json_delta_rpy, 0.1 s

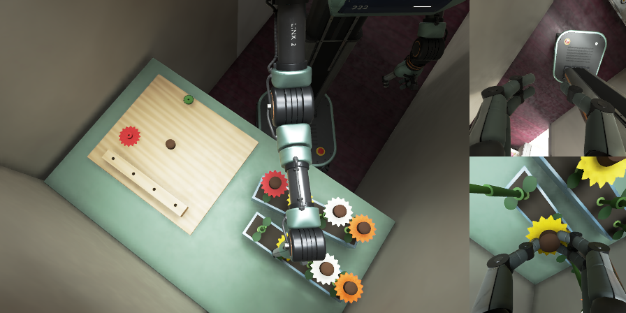R 633 -203 188, 3 2 -100, -31 95 1, 22, tips 0 -18 144, 12 22 146, -12 19 146. L 55 254 12, 0 3 -100, 1 -100 -3, 39, tips 0 29 145, 12 -28 147, -12 -28 147. Base. Camera 626 -365 1168, -25 1 -97, 2 100 1

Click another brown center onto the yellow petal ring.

{"right": {"position": {"x": -0.3, "y": 0.2, "z": -2.2}, "grip": 0.06, "thumb": {"thumb_x": 0.0, "thumb_y": -13.7, "thumb_z": 9.1}, "index": {"index_x": 0.0, "index_y": 11.0, "index_z": 6.1}, "middle": {"middle_x": 0.0, "middle_y": 12.5, "middle_z": 6.8}}}
